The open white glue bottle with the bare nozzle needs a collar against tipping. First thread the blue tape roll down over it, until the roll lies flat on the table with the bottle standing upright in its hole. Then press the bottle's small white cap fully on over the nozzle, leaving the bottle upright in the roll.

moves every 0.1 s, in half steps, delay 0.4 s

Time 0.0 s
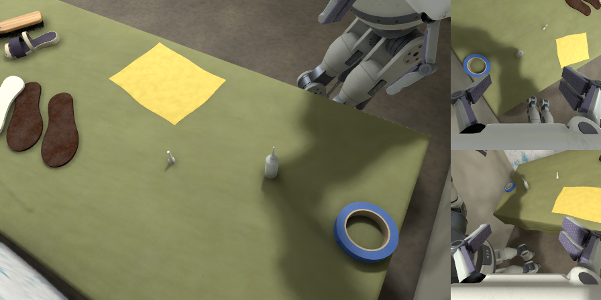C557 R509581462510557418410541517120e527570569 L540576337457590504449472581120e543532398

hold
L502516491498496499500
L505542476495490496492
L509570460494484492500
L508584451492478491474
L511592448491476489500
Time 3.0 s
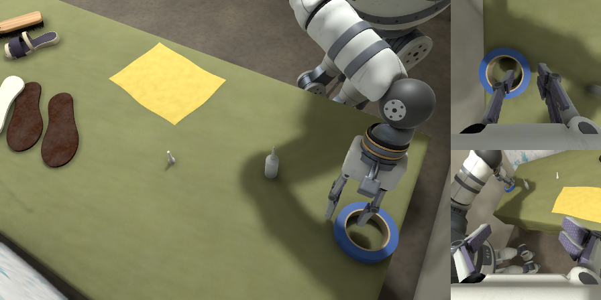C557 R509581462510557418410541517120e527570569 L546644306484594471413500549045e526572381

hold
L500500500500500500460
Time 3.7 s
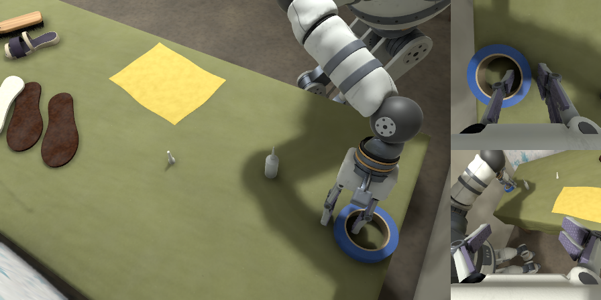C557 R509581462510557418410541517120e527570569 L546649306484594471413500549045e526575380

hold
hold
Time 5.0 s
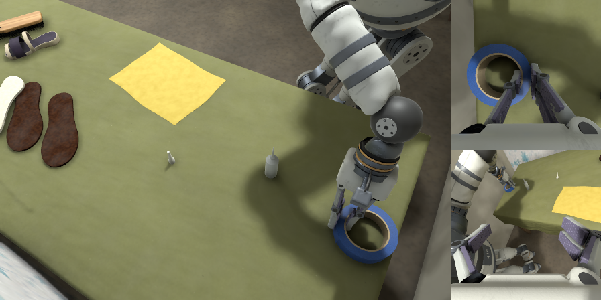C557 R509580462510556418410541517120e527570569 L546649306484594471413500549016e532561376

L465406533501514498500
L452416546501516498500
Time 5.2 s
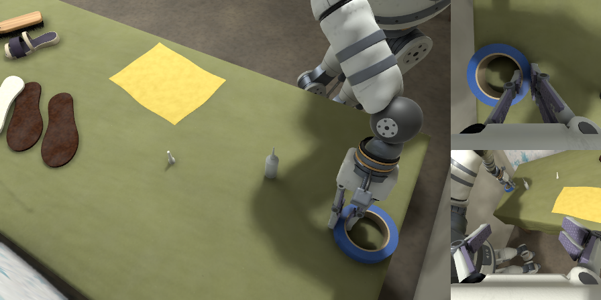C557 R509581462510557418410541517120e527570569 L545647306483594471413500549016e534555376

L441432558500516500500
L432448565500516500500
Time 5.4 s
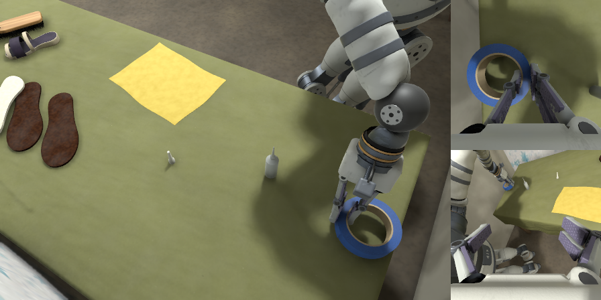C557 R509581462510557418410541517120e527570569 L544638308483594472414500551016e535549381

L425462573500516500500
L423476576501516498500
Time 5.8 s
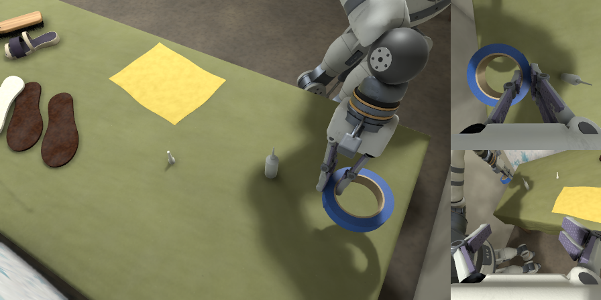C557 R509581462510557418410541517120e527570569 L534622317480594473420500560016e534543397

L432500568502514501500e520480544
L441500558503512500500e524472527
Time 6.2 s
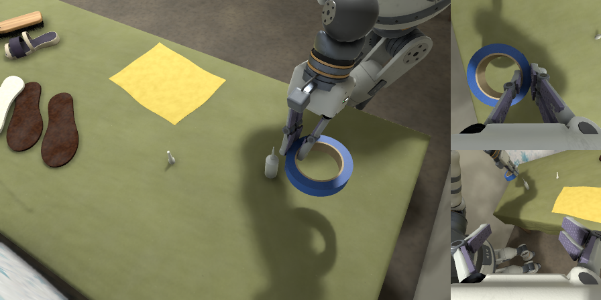C557 R509581462510557418410541517120e527570569 L519618332478594475426500568016e535543412

L479500524e514484505
L489500512e507492501
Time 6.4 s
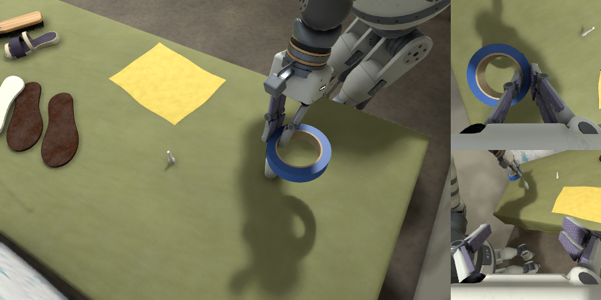C557 R509581462510557418410541517120e527570569 L512618339477594476430501571016e537540416

hold
hold
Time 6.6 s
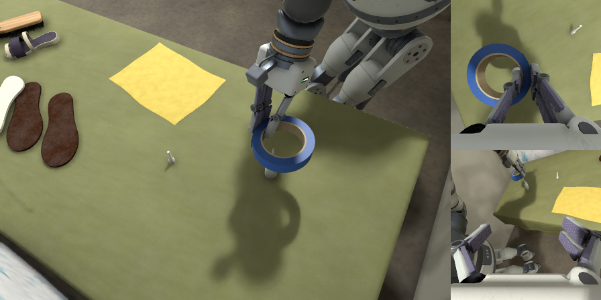C557 R509581462510557418410541517120e527570569 L508618343476594477432500573016e539538417

hold
hold
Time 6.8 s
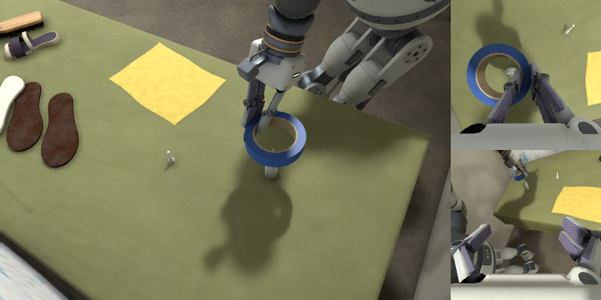C557 R509581462510557418410541517120e527570569 L506618345476594477432500573016e540537417

L500528500
L502556501
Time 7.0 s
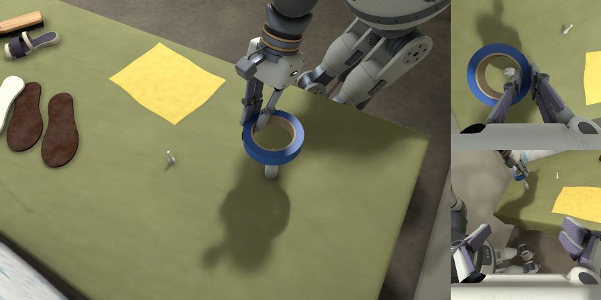C557 R509581462510557418410541517120e527570569 L506618345475594478432500573016e540537417

L502576501e483516474
L502578501e489508458
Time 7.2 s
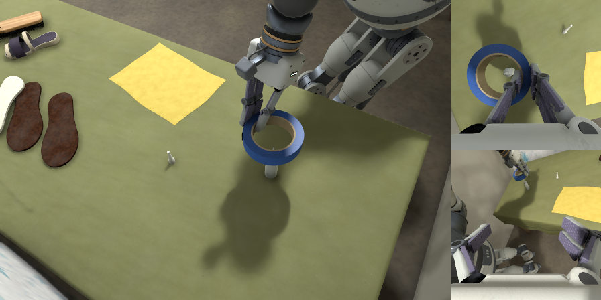C557 R509581462510557418410541517120e527570569 L506618345475594478432500573016e540537417

L502578501e487510454
L500572500e485516460
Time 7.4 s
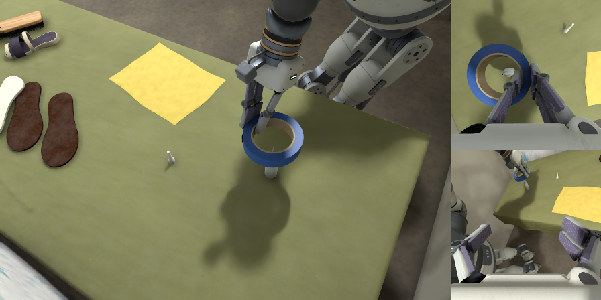C557 R509581462510557418410541517120e527570569 L506624345476594478432500573016e538538415

L500562500e484520467
L502554501e487520473
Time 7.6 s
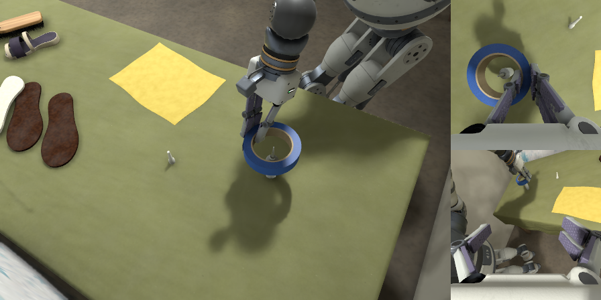C557 R509581462510557418410541517120e527570569 L506632345476594478432500573016e537539411

L502540501e490516478
L502530501500500500510e492512485
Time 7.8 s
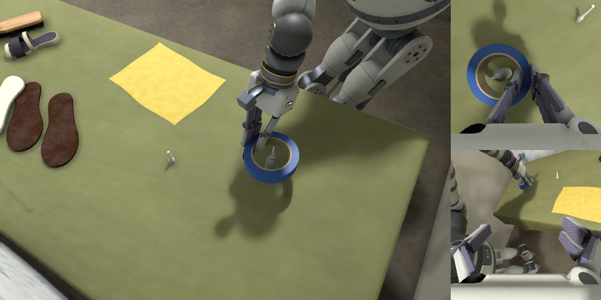C557 R509580462510557418410541517120e527570569 L506639345476594478432500573016e535541407

L500514500500500500508e497506492
L500506500e498502499
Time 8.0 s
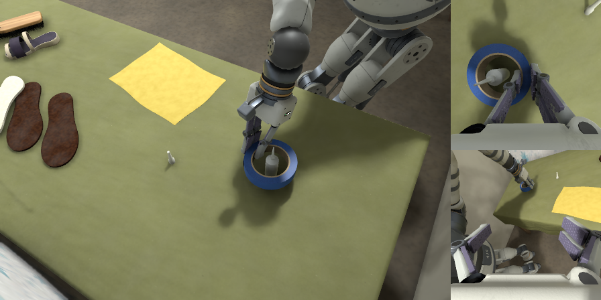C557 R509581462510557418410541517120e527570569 L506645345476594478432500574016e534543404

hold
hold
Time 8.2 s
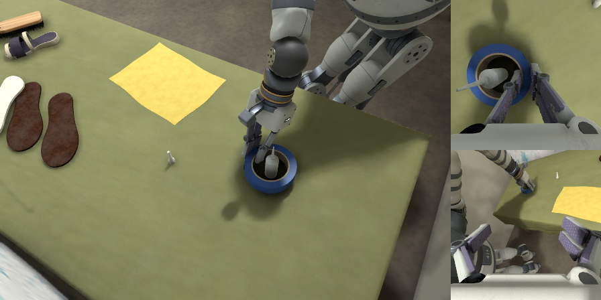C557 R509580462510557418410541517120e527570569 L506649346475594478432500574016e533544402

hold
hold
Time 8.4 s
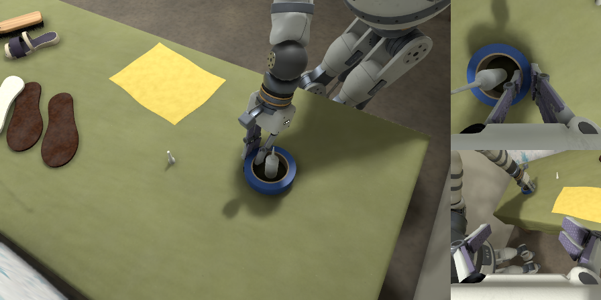C557 R509581462510557418410541517120e527570569 L506649346476594478432500573023e533545402

hold
L500468500
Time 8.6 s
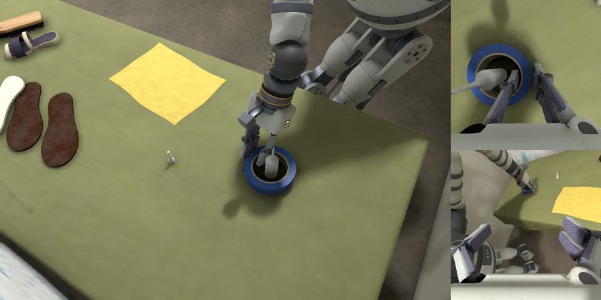C557 R509581462510557418410541517120e527570569 L506649346476594478432500573024e533545402

L497438500
L480420501500502500500
L456426501500506500500
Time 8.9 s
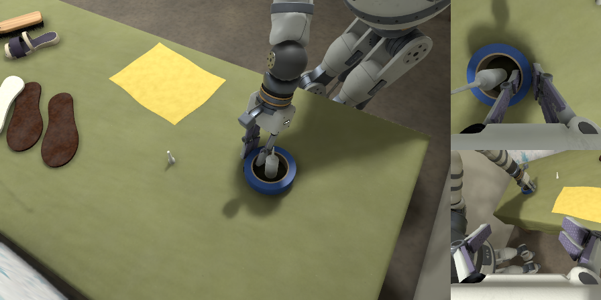C557 R509581462510557418410541517120e527570569 L506649346476594478432500573024e533545402

L426456502499510502500
L405486505497514503504
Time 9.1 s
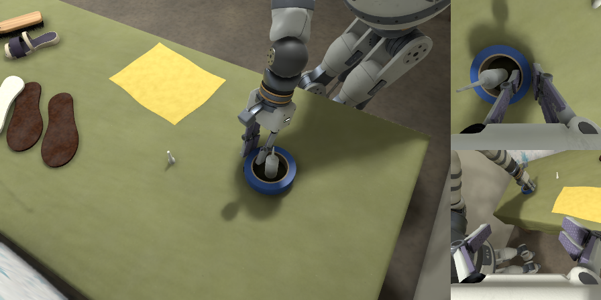C557 R509581462510557418410541517120e527570569 L506643346475594478432500574024e535542405

L396508507496518505500e479530482
L391512506496520505513e480532472
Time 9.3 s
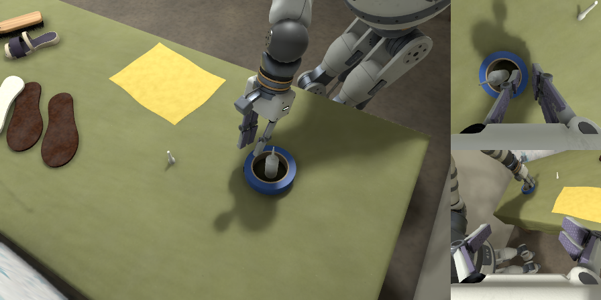C557 R509581462510557418410541517120e527570569 L502635346475594478434500575024e536541409

L398510504498518506500
L404510503498516506521
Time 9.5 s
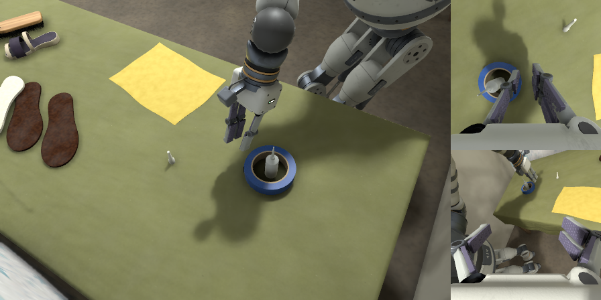C557 R509581462510557418410541517120e527570569 L493633346473594479437500578024e534544410

L417508504498516506500
L429508505498514506500
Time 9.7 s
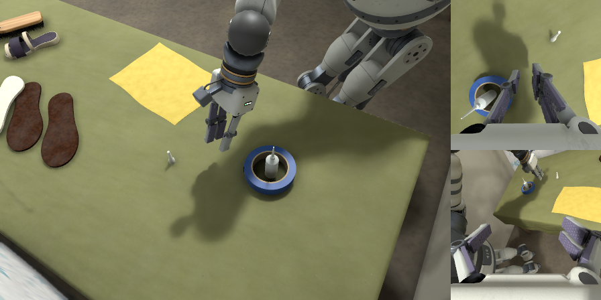C557 R509581462510557418410541517120e527570569 L482635347471593479442500582024e531547407

L445506502
L459504501
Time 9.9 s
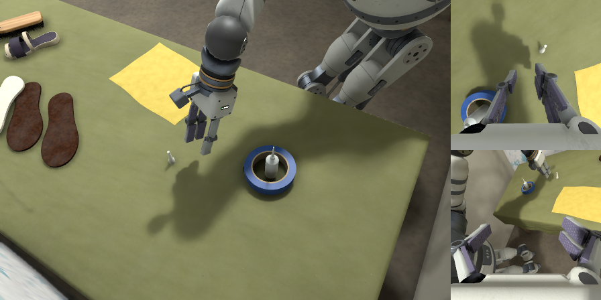C557 R509581462510557418410541517120e527570569 L472636347469593480447500585045e529552405

L477504501
L489502501
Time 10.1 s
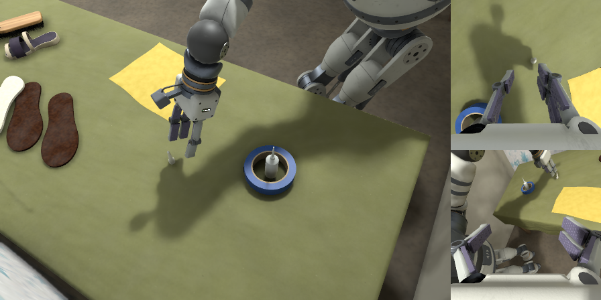C557 R509581462510557418410541517120e527570569 L465637347467593481451500587045e527557403

hold
hold
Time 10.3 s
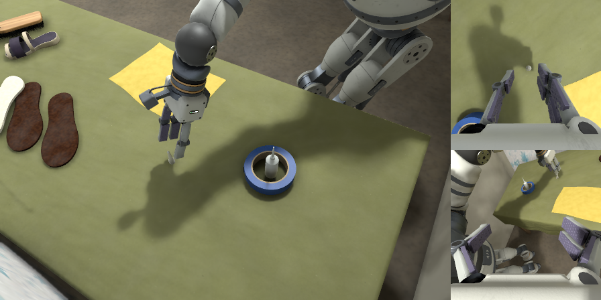C557 R509581462510557418410541517120e527570569 L460637348466592481452500588045e526560402

hold
L493526496
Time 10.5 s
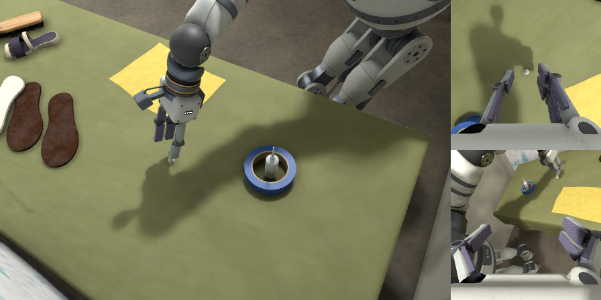C557 R509581462510557418410541517120e527570569 L459637348466592481452500588045e525561401

L487550491
L488558492
L493544496
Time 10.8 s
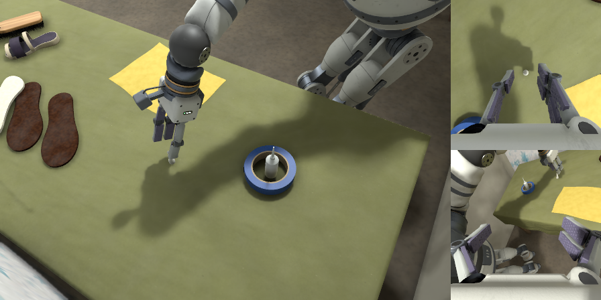C557 R509581462510557418410541517120e527570569 L459637348466592481452500588045e525561401

L499524502
L500510500
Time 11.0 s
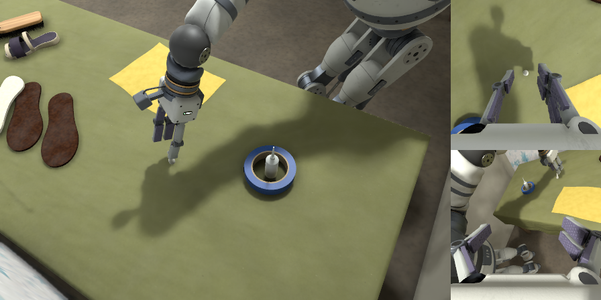C557 R509580462510557418410541517120e527570569 L458640347466592481452500588045e524565399

hold
L500500500500502500460
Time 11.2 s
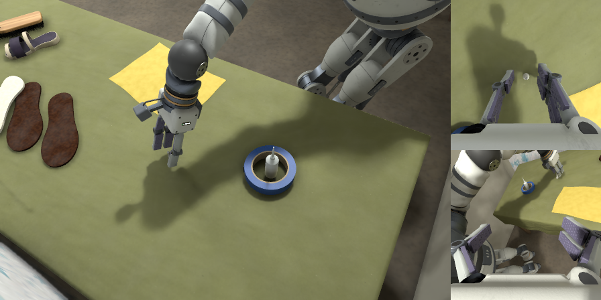C557 R509581462510557418410541517120e527570569 L457646346466592481452500588045e524568398

L500500500500502500460
L500500500500500500460
